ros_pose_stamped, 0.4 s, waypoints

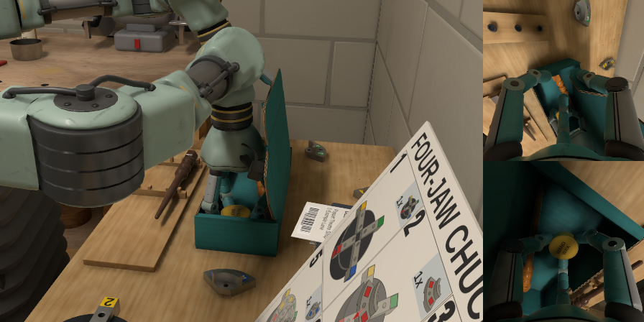R 537 -52 16, 5 -1 -100, -98 18 -5, 40, tips 0 -28 146, 26 12 144, -24 13 144. L 576 118 101, 42 -8 -90, 90 18 40, 47, tips 0 33 147, 26 -15 146, -26 -15 147. Camera 519 -728 430, 3 90 -43, 100 -3 2
right_pose: {position: {x: 0.5374, y: -0.0518, z: 0.0160}, orientation: {x: -0.639, y: 0.769, z: -0.018, w: 0.015}}
right_gripper: {position: 0.0403}
right_thumb: {thumb_x: 0.0000, thumb_y: -0.0283, thumb_z: 0.1463}
right_index: {index_x: 0.0261, index_y: 0.0122, index_z: 0.1444}
right_middle: {middle_x: -0.0242, middle_y: 0.0129, middle_z: 0.1443}
left_pose: {position: {x: 0.5755, y: 0.1184, z: 0.1008}, orientation: {x: 0.631, y: 0.744, z: 0.107, w: 0.191}}
left_gripper: {position: 0.0465}
left_thumb: {thumb_x: 0.0000, thumb_y: 0.0334, thumb_z: 0.1473}
left_index: {index_x: 0.0263, index_y: -0.0154, index_z: 0.1464}
left_middle: {middle_x: -0.0260, middle_y: -0.0148, middle_z: 0.1468}

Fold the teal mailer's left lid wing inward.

right_pose: {position: {x: 0.5381, y: -0.0523, z: 0.0013}, orientation: {x: -0.639, y: 0.769, z: -0.020, w: 0.016}}
right_gripper: {position: 0.0257}
right_thumb: {thumb_x: -0.0010, thumb_y: -0.0187, thumb_z: 0.1432}
right_index: {index_x: 0.0129, index_y: 0.0074, index_z: 0.1423}
right_middle: {middle_x: -0.0132, middle_y: 0.0070, middle_z: 0.1412}
left_pose: {position: {x: 0.5830, y: 0.0759, z: 0.1059}, orientation: {x: 0.623, y: 0.732, z: 0.132, w: 0.241}}
left_gripper: {position: 0.0414}
left_thumb: {thumb_x: 0.0000, thumb_y: 0.0258, thumb_z: 0.1453}
left_index: {index_x: 0.0268, index_y: -0.0157, index_z: 0.1467}
left_middle: {middle_x: -0.0259, middle_y: -0.0149, middle_z: 0.1469}
